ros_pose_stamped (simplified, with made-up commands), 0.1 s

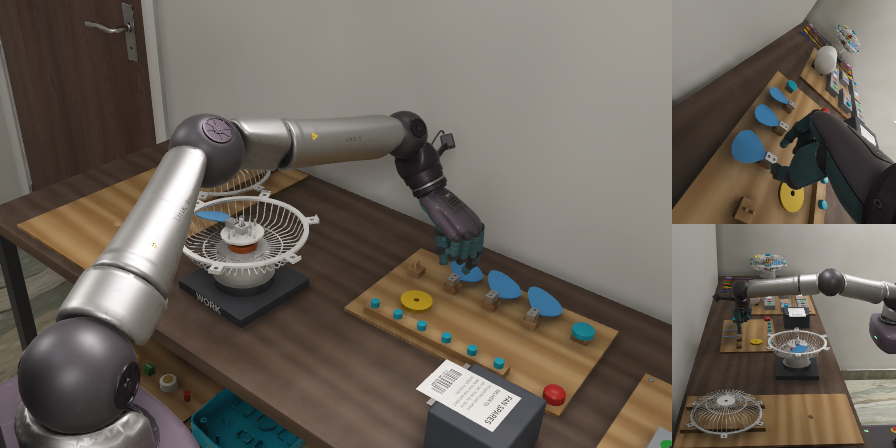R 718 -66 67, 0 0 -100, 3 -100 0, 14, tips 15 26 125, 15 67 126, 6 43 74, -10 40 66, -21 39 60. Base. Camera -205 -542 751, 67 53 -52, 64 -77 3
pose: {position: {x: 0.7181, y: -0.0655, z: 0.0666}, orientation: {x: 1.000, y: 0.015, z: -0.001, w: 0.002}}
gripper: {position: 0.0142}
thumb: {thumb_x: 0.0147, thumb_y: 0.0261, thumb_z: 0.1245}
index: {index_x: 0.0150, index_y: 0.0675, index_z: 0.1256}
middle: {middle_x: 0.0063, middle_y: 0.0431, middle_z: 0.0738}
ring: {ring_x: -0.0097, ring_y: 0.0401, ring_z: 0.0661}
little: {little_x: -0.0214, little_y: 0.0395, little_z: 0.0597}
base: {forward: 0.0000, left: 0.0000, turn_left: 0.000}

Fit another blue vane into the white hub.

pose: {position: {x: 0.7184, y: -0.0657, z: 0.0633}, orientation: {x: 1.000, y: 0.015, z: -0.001, w: 0.002}}
thumb: {thumb_x: 0.0146, thumb_y: 0.0262, thumb_z: 0.1245}
index: {index_x: 0.0148, index_y: 0.0678, index_z: 0.1254}
middle: {middle_x: 0.0062, middle_y: 0.0433, middle_z: 0.0735}
ring: {ring_x: -0.0098, ring_y: 0.0403, ring_z: 0.0659}
little: {little_x: -0.0211, little_y: 0.0396, little_z: 0.0593}
base: {forward: 0.0001, left: 0.0002, turn_left: 0.000}
